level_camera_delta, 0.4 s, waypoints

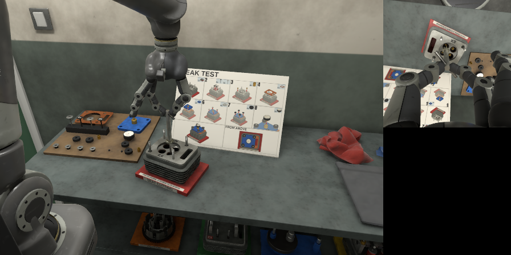R -71 366 711, -3 100 1, -99 -3 13, 5, tips 0 -16 175, 30 95 177, 0 13 176, -30 99 175. Base. Camera 622, 0 52 86, 100 0 0

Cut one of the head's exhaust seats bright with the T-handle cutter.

R500511501500500500495t500535480i500500500m500451466r500500500 B500500500
